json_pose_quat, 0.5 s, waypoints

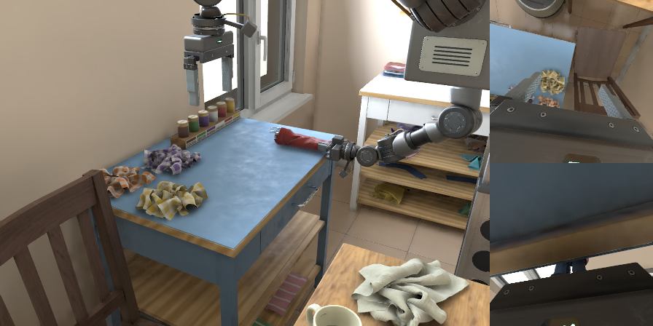R 484 -213 782, 100 2 0, -2 100 2, 5. L 468 427 1137, 0 0 -100, 0 100 0, 110. Base. Camera -41 1144 1385, 46 -78 -43, -86 -51 -1
{"right": {"position": [0.484, -0.213, 0.782], "rotation": [0.708, 0.001, 0.706, 0.013], "gripper": 0.005}, "left": {"position": [0.468, 0.427, 1.137], "rotation": [0.000, 0.000, 1.000, 0.000], "gripper": 0.110}, "base": [0.000, 0.000, 0.000]}

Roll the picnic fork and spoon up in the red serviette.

{"right": {"position": [0.484, -0.215, 0.776], "rotation": [0.706, 0.014, 0.708, 0.026], "gripper": 0.020}, "left": {"position": [0.468, 0.426, 1.137]}, "base": [0.000, 0.000, -0.001]}
